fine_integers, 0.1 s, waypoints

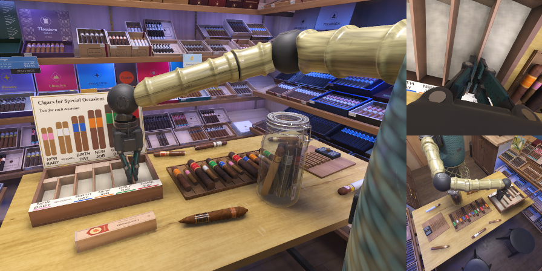R 811 -53 801, -1 0 -100, -32 -95 0, 4. Base. Camera 156 228 1189, 70 -62 -36, -66 -76 1
81131,-5325,80078,-31002,5041,192,429,0,0,0

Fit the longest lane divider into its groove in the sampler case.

81150,-5352,79850,-30996,4989,211,2,1,0,-3
